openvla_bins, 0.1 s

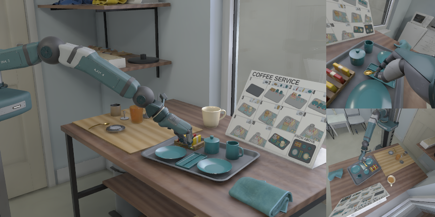R 87 127 1362, 28 76 58, 78 16 -60, 0, tips 16 37 124, 16 56 126, 6 44 69. Base. Camera 586, -2 -96 -29

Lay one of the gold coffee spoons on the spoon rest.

130 128 127 127 126 128 0 128 128 128 128 128 128 128 128 128 128 128 128
